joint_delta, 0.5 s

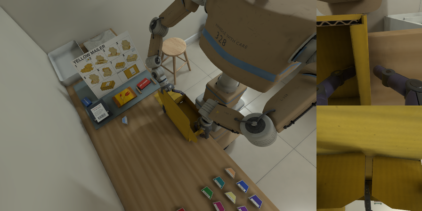R joints 38 39 -78 81 -36 12 -67, 318 -113 32, 1 77 -64, -100 1 0, 126, tips 0 -88 137, 0 85 139. L joints 70 9 -114 90 -62 -29 77, 328 121 23, 15 1 -99, 5 100 2, 24, tips 0 14 144, 0 -27 144. Torso joints 619. Base. Camera 615 285 950, -19 -44 -88, -81 57 -11

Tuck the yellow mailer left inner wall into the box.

R498498499496502501498500t500510505i500480508 L503512507514511499495526t500512502i500486504 B500500500
